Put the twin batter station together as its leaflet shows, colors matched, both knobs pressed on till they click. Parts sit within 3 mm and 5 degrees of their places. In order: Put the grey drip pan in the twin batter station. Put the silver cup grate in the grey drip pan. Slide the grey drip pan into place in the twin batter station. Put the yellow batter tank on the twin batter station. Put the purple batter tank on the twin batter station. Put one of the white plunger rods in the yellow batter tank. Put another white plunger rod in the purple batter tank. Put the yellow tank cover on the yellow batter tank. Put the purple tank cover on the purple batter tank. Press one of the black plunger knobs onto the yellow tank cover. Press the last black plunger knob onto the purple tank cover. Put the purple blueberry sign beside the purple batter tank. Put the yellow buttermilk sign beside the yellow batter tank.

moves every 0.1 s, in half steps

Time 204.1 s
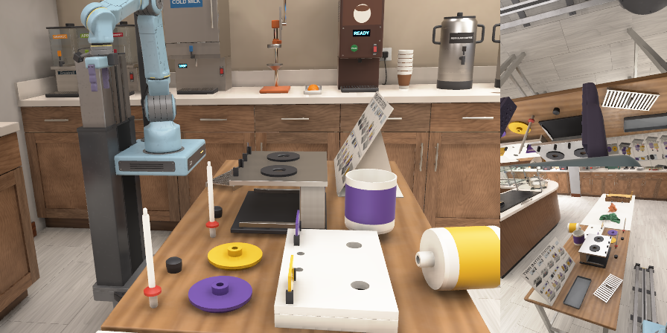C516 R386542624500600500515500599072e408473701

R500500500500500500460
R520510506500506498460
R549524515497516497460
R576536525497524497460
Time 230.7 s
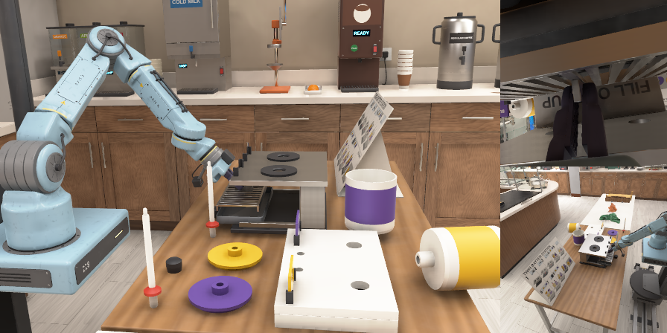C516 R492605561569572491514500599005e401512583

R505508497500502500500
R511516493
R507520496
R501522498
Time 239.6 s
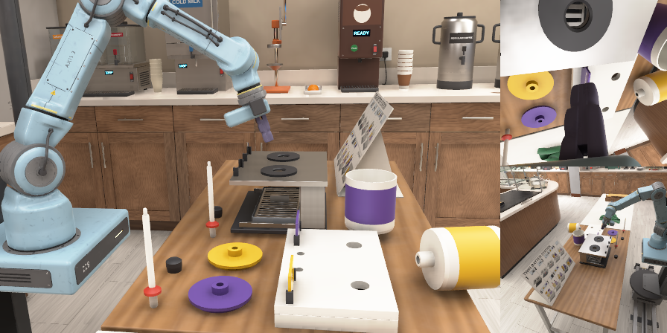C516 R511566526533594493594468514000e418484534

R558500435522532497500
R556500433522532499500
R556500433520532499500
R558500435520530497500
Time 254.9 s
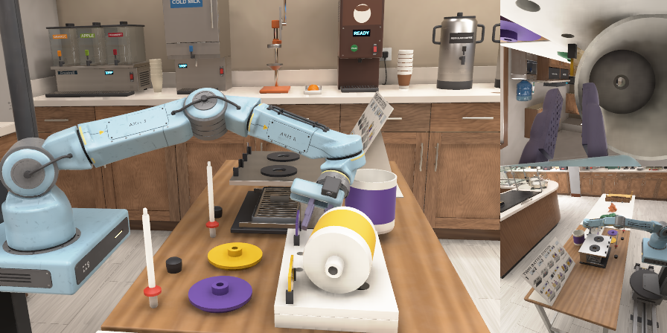C516 R530598463464558427593521470016e474549526

hold
hold
hold
R500488500
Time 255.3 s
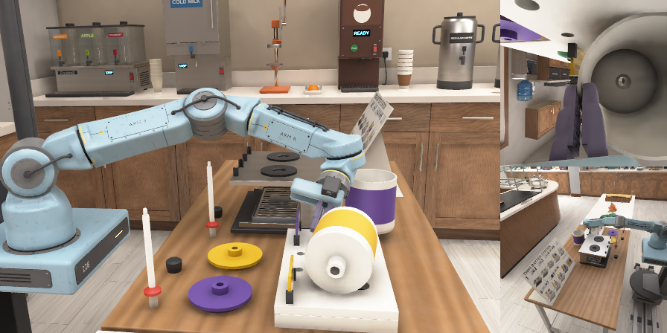C516 R530597463463557427593521470003e474549526

R500464500
R498440509504498499500
R496430526512496497500
R492426545519494495500
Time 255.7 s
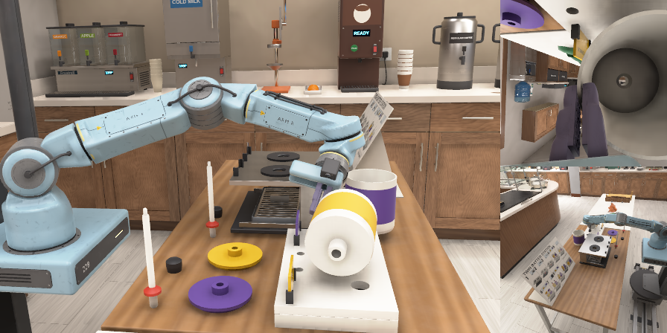C516 R530587466465562429594522473003e471541527

R489426558527492493500
R489428564533490492500
R488428569535490492500
R488426569533490492500
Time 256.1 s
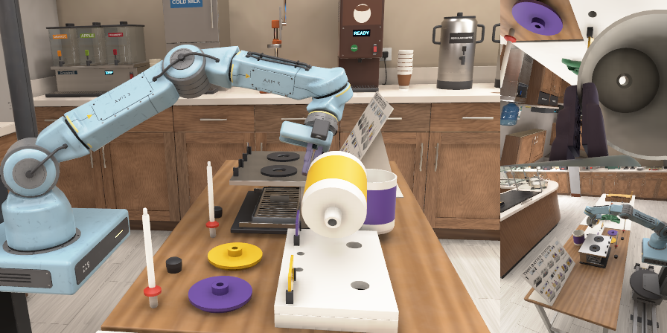C516 R527571479473579444596522485003e462523528

R488426569533490492500
R488428571535488492500
R488434571534490494500
R487444575534490494500
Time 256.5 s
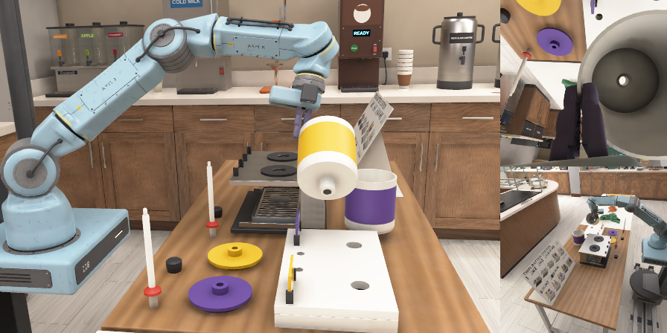C516 R524556495482592465598519499003e454509527

R487456581536490495500
R482468587536490495500
R482480589534490496500
R481490593534490498500
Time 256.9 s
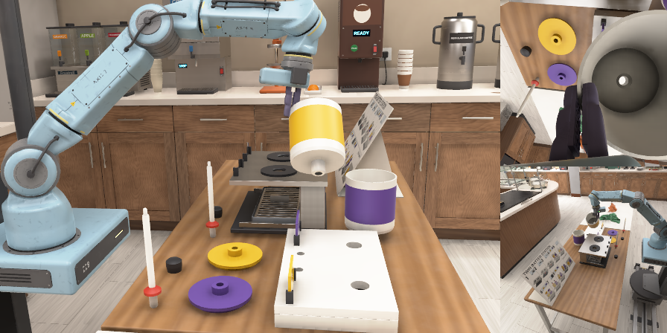C516 R521548513487599490598514511003e446501527

R480496597535490500500
R479498600535490500500
R479498600537490499500
R478498598537490501500e484490512
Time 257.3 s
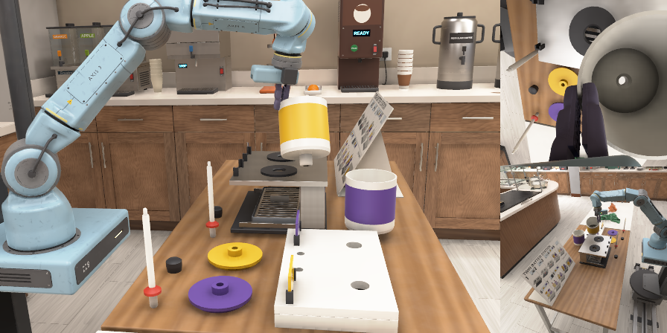C516 R516548535486598516597510523003e442497528

R477498600536490504500
R477498600533490502500
R478498596535490502500
R480498587533490502500
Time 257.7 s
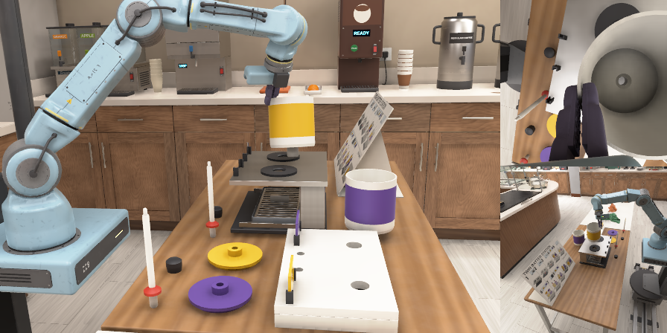C516 R511547557482589541594504533003e439496531

R484498572526492504500
R488498554519496502500
R494500534513498501500
R496498517508498500500
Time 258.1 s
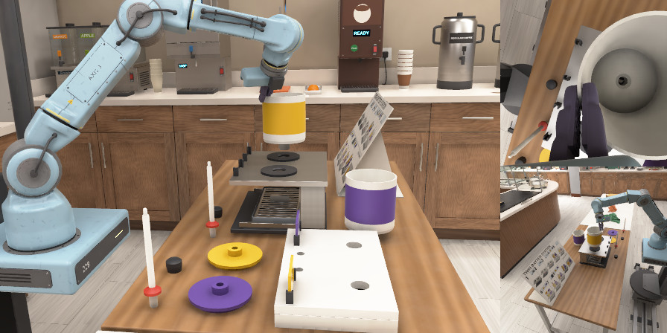C516 R508547569478582553593501537003e439496532

R500500508
hold
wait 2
R500498498
hold
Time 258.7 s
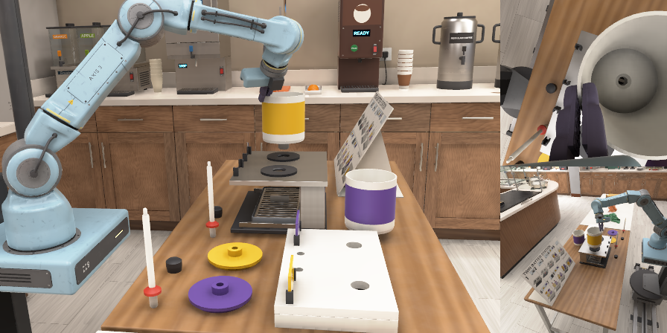C516 R508547570478581554593500538003e439497532

hold
hold
R499514496
R497528495
R499530496
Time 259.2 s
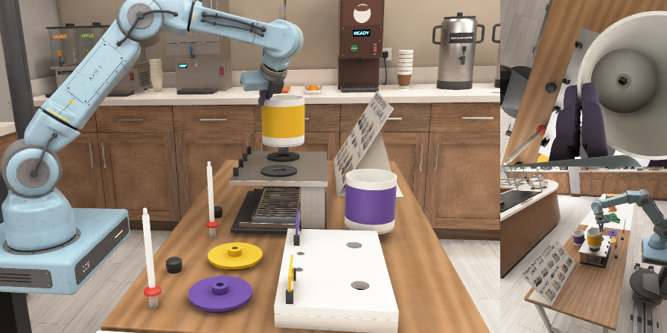C516 R508550569478581554593500538003e439497532

R500524498
R500526500
R498530500
R500526500
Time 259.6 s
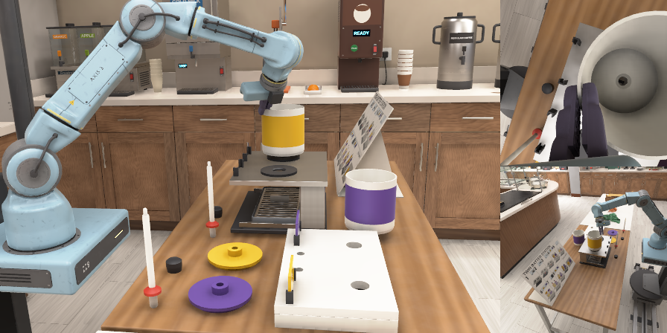C516 R508557569478581554593500538003e440498533

R500518500
R500508500
hold
hold
R500504500500500502520
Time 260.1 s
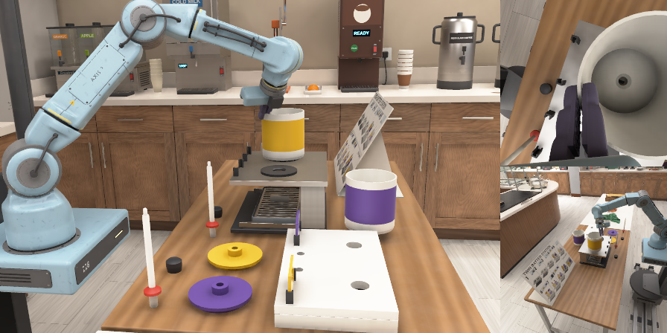C516 R508559569478581554593500538003e440498533

hold
hold
hold
hold
